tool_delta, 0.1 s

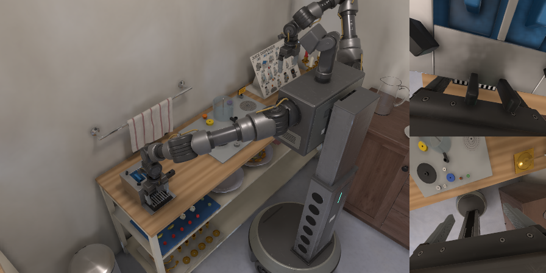R 402 917 1570, 0 100 0, 76 0 65, 110. L -278 1308 1047, 0 100 0, 72 0 69, 99. Base. Camera 2094, -2 66 75, 100 4 0

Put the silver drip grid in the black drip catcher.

R500500500 L499500502500500500496 B500500500
